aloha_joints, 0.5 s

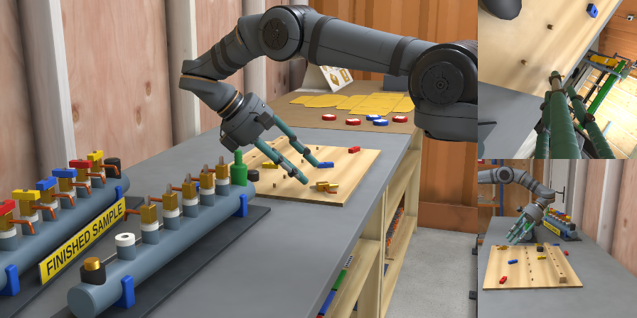R joints 12 4 71 50 -70 114 -48, 512 -285 56, -61 -37 -70, 16 -92 35, 39. Torso joints 732. Base. Camera 179 806 397, 39 -88 -27, -92 -40 -2
[0.215, 0.072, 1.233, 0.876, -1.217, 1.994, -0.830, 0.31, 0.732, 0.000, 0.000, 0.000]

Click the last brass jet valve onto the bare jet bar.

[0.200, 0.098, 1.163, 1.053, -1.163, 1.842, -0.712, 0.31, 0.732, 0.000, 0.000, 0.000]
